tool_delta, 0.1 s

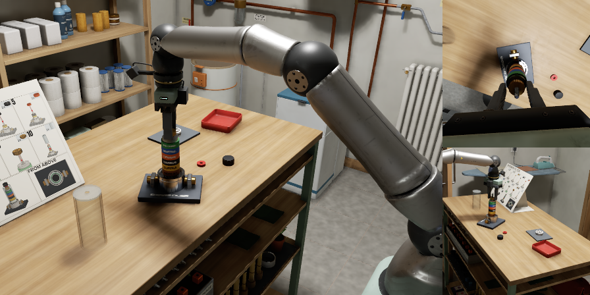R -115 473 997, 0 100 0, 9 0 100, 39. Camera 651, 1 46 89, 100 -3 0

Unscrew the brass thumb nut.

R499501500500500481461
